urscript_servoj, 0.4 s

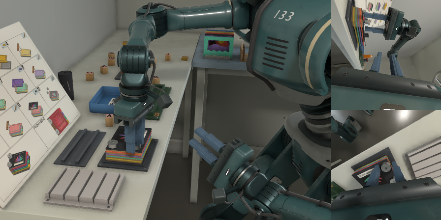R joints 85 11 -93 90 -96 86 -68, 434 23 59, 1 0 -100, 53 85 0, 34. L joints 16 60 -82 124 56 49 52, 295 74 91, 59 -73 34, -30 19 93, 24. Torso joints 342. Base. Camera 499 829 517, -15 -90 -42, -99 16 2
servoj([1.4794, 0.1860, -1.6165, 1.5628, -1.6670, 1.5091, -1.1954]) # right
rq_move(175) # right
servoj([0.2765, 1.0441, -1.4388, 2.1673, 0.9772, 0.8518, 0.9128]) # left
rq_move(200) # left
set_torso([0.342])
set_base([0.000, 0.000, 0.0000])

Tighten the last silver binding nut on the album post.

servoj([1.4964, 0.1814, -1.6376, 1.5576, -1.6480, 1.4960, -2.0630]) # right
